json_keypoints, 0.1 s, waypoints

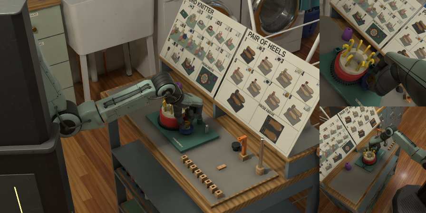R 301 -501 74, 0 1 -100, 67 -74 0, 8, tips 13 37 148, 21 75 150, 8 53 80, -13 49 72. Base. Camera -1246 -459 1202, 83 3 -56, 0 -100 -5
{"arm": {"points": [300.3, -502.0, 193.6, 291.4, -490.6, 73.6, 310.1, -511.3, 73.5], "thumb": [13.5, 36.9, 147.6], "index": [20.8, 74.7, 149.8], "middle": [8.1, 53.0, 80.3], "ring": [-13.3, 48.6, 72.4]}, "base": [0.0, 0.0, 0.000]}

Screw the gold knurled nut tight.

{"arm": {"points": [300.0, -501.9, 193.5, 295.7, -492.9, 73.5, 304.6, -510.8, 73.5], "thumb": [23.1, 61.6, 139.9], "index": [25.7, 49.8, 140.5], "middle": [8.1, 53.0, 77.3], "ring": [-13.3, 49.4, 70.3]}, "base": [-0.1, 0.1, -0.001]}
